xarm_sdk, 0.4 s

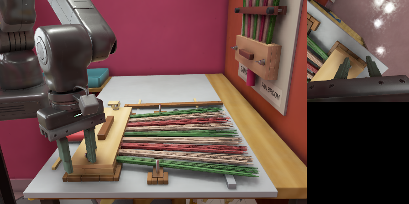R 317 -512 71, 1 0 -100, -83 -56 0, 40. Base. Camera 406 -969 349, 13 93 -34, 99 -15 -4
arm.set_servo_cartesian([317.5, -511.9, 70.6, -179.8, -0.3, -56.0])
arm.set_gripper_position(311)
base.move(0.0, 0.0, 0.0)

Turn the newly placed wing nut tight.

arm.set_servo_cartesian([302.3, -475.5, 71.0, -180.0, 0.0, -53.4])
arm.set_gripper_position(308)
base.move(-0.1, -0.1, 0.0)
